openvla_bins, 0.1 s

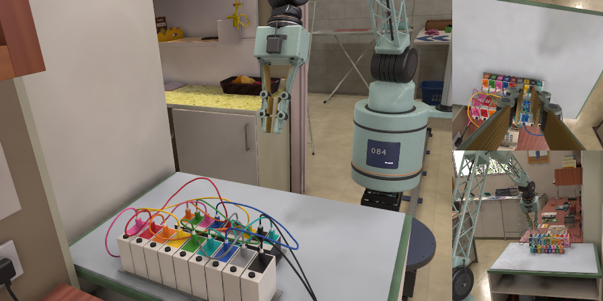R 118 -67 975, -12 99 4, 87 12 -47, 16. Base. Camera 597, -7 -92 -38

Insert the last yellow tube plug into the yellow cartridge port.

done
